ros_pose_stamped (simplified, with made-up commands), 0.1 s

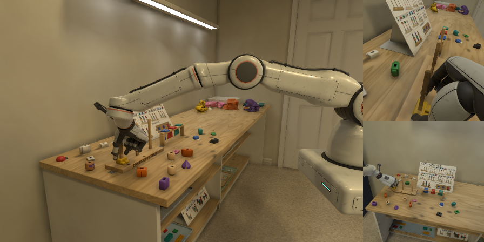R 872 -193 63, 41 -17 -89, -39 -92 -1, 27, tips 21 33 176, 21 100 178, 9 64 89, -14 60 80, -31 59 73. Base. Camera 526 732 415, 9 -97 -21, -100 -9 0
pose: {position: {x: 0.8722, y: -0.1934, z: 0.0634}, orientation: {x: 0.954, y: -0.193, z: 0.225, w: 0.041}}
gripper: {position: 0.0272}
thumb: {thumb_x: 0.0206, thumb_y: 0.0331, thumb_z: 0.1763}
index: {index_x: 0.0213, index_y: 0.0996, index_z: 0.1781}
middle: {middle_x: 0.0094, middle_y: 0.0635, middle_z: 0.0894}
ring: {ring_x: -0.0142, ring_y: 0.0605, ring_z: 0.0800}
little: {little_x: -0.0313, little_y: 0.0592, little_z: 0.0726}
base: {forward: 0.0000, left: 0.0000, turn_left: 0.000}

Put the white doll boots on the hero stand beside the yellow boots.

pose: {position: {x: 0.8651, y: -0.1910, z: 0.0962}, orientation: {x: 0.954, y: -0.193, z: 0.224, w: 0.041}}
gripper: {position: 0.0310}
thumb: {thumb_x: 0.0216, thumb_y: 0.0301, thumb_z: 0.1763}
index: {index_x: 0.0213, index_y: 0.1032, index_z: 0.1781}
middle: {middle_x: 0.0094, middle_y: 0.0605, middle_z: 0.0994}
ring: {ring_x: -0.0142, ring_y: 0.0575, ring_z: 0.0890}
little: {little_x: -0.0303, little_y: 0.0562, little_z: 0.0796}
